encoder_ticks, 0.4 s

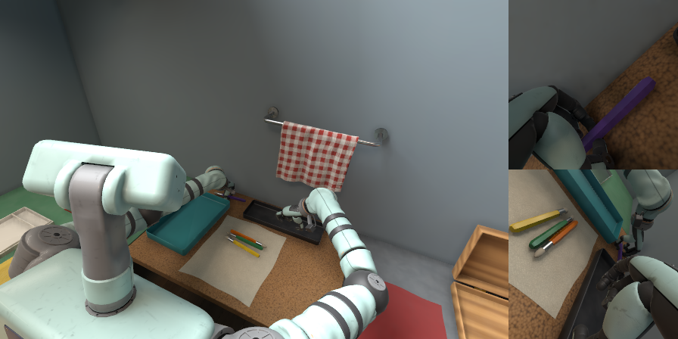R joints 75 47 -51 73 118 -75 -31, 624 -133 878, 14 -1 -99, 14 99 1, 30, tips 13 10 91, 13 69 91, 5 36 62. L joints 72 22 -29 42 45 -69 49, 744 183 797, 0 0 -100, -100 -10 0, 4, tips 15 -26 90, 16 -47 91, 5 -37 58. Torso joints 185. Base. Camera -53 -282 1559, 77 34 -55, 42 -91 4
2896,2587,1467,2880,3393,1191,1697,30,13,10,91,13,69,91,5,36,62,2870,2296,1718,2521,2558,1259,2611,4,15,-26,90,16,-47,91,5,-37,58,185,0,0,2048

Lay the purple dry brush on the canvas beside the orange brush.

2896,2589,1467,2885,3392,1192,1700,30,12,10,91,13,69,91,5,36,62,2874,2316,1742,2590,2587,1168,2639,0,15,-31,88,16,-43,89,5,-37,55,185,0,0,2048
